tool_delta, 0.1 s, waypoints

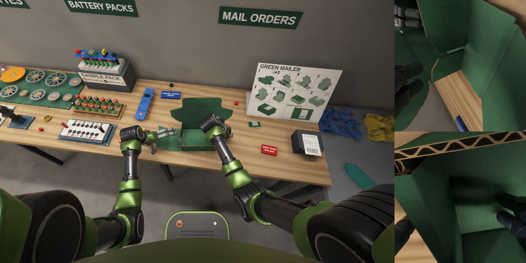R 117 859 461, -4 97 26, -100 -5 4, 86, tips 0 -52 145, 12 51 146, -12 51 147. L -151 821 445, 73 54 41, -59 81 -1, 86, tips 0 52 145, 12 -51 146, -12 -51 146. Base. Head 0 60. Camera 878, 0 87 50, 100 0 0

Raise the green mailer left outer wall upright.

R505500512502500499504t500500500i500510501m500500500 L478491525498500501498t500499500i500501500m500500500 B500500500 E503499
